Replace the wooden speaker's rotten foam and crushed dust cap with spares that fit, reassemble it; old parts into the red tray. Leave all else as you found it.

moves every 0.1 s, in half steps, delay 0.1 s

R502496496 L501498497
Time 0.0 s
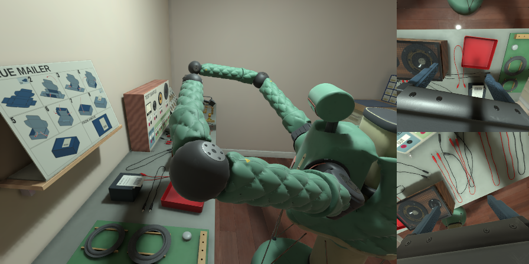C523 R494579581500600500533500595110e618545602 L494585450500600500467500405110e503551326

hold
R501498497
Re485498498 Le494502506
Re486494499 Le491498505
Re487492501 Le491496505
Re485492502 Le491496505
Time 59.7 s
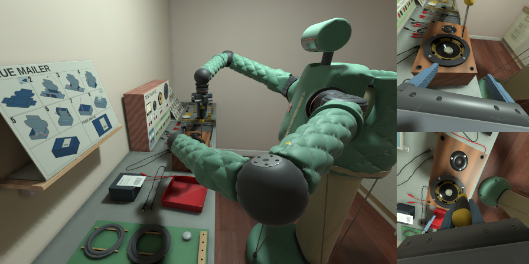C523 R505584510500600500597500524029e557508623 L495614468530553579594500465110e534552315

R503496501498610501500e498480489
R504498502500610500500
R503496501500608500500e496478486
R503498501500608500500
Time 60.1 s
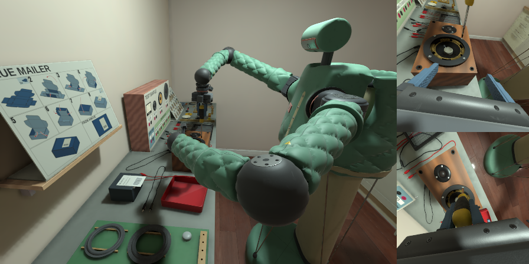C523 R506585510500600500583500444029e559502622 L495614468530553579594500465110e534552315

R502496503501610502500e498476485
R504496502501612502500
R504496502500610500500e497476483
R503498501500608500500
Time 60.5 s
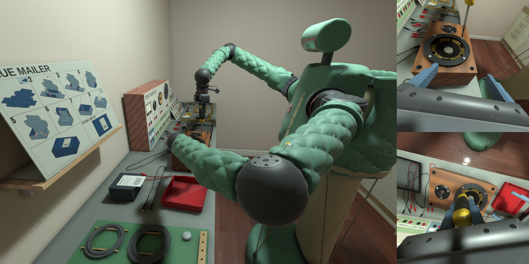C523 R506584510499600501524501403029e559497620 L495614468530553579594500465110e534552315

R503496501501610502500e496474481
R503498501501612502500
R503498501498610501500e499472479
R504504502498574501500
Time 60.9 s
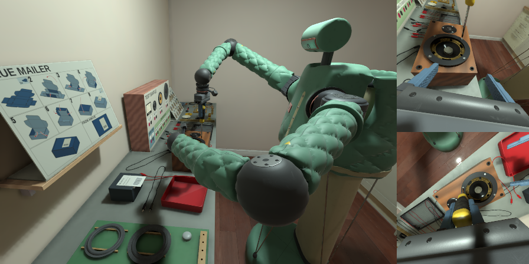C523 R506584510500600501445501417029e560490617 L495614468530553579594500465110e533551315

R502510503500526500500
R502510503
R503504501500498500500
R503502501500462500500
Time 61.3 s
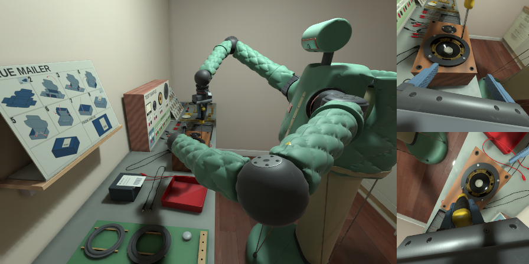C523 R505586510500600501420500439029e561487615 L495614468530553579594500465110e533552315

R504502502500416500500
R502502503499394498500e485542514
R502502503499388498500
R504502502500388500500e485540509
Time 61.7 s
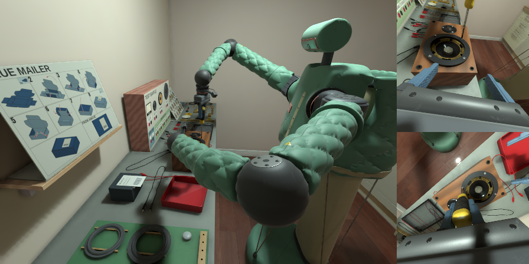C523 R505586510500600501460501409029e560492617 L495614468530553579594500465110e533552315

R504502502500386500500
R504502502500388500500e486540508
R504502502500388500500
R501502502500388500500e487536505
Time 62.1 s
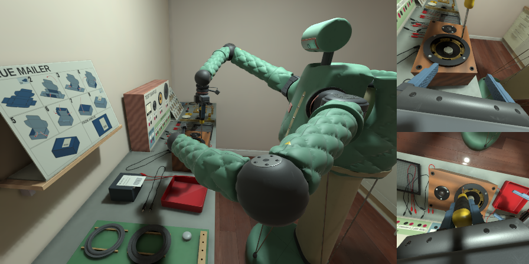C523 R506586510499600500541501409029e559499620 L495614468530553579594500465110e533552315

R501502502499386498500
R502502503500386500500e489534504
R504502502500386500500
R504502502500388500500
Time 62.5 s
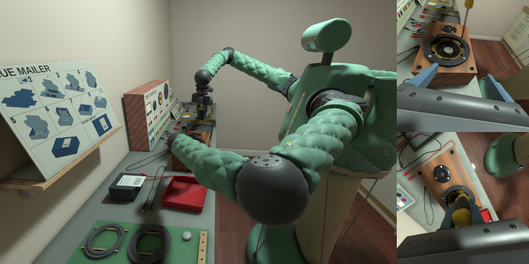C523 R505586510499600500598501481029e558506623 L495614468530553579594500465110e533552315

R501502502500390500500e488532503
R501502502500388500500
R503502501500386500500e488528500
R503502501500388500500
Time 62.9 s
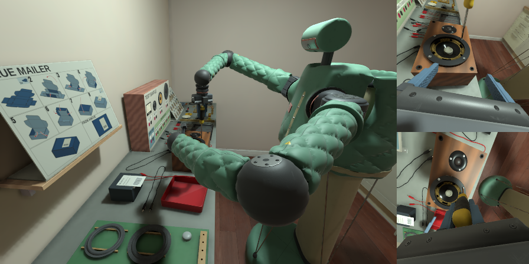C523 R505586510500600500586500551029e557510624 L495614468530553579594500465110e533551315

R503502501500390500500e489530502
R502502503499388498500
R502502503499388498500e490532503
R504502502500390500500
